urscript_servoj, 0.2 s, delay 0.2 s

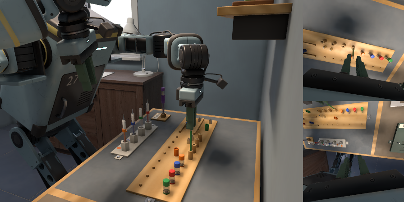R joints 120 72 -62 129 -64 99 -132, 357 -278 283, 0 25 -97, 24 -94 -24, 26. L joints 118 -9 -92 51 91 -88 60, 573 -80 123, 0 0 -100, 0 -100 0, 16. Torso joints 383. Base. Camera 742 -757 414, -39 87 -30, 92 40 -2
servoj([2.0921, 1.2642, -1.0903, 2.2557, -1.1119, 1.7280, -2.2957]) # right
rq_move(195) # right
servoj([2.0643, -0.1566, -1.6136, 0.8857, 1.5937, -1.5325, 1.0399]) # left
rq_move(218) # left
set_torso([0.383])
set_base([0.000, 0.000, 0.0000])

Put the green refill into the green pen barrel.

servoj([2.0641, -0.1551, -1.6131, 0.8871, 1.5933, -1.5330, 1.0397]) # left
rq_move(255) # left
